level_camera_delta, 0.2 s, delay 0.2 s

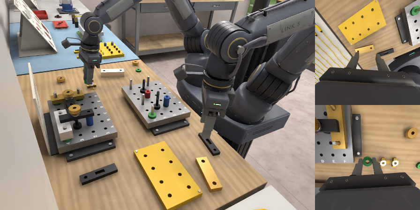R -248 462 808, -13 99 -8, -55 0 84, 29. L 155 367 444, 0 100 0, 11 0 99, 50. Base. Camera 540, 5 57 82, 100 -8 0

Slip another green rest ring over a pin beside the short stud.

R599473502500498499471 L500500500500500500500 B500500500
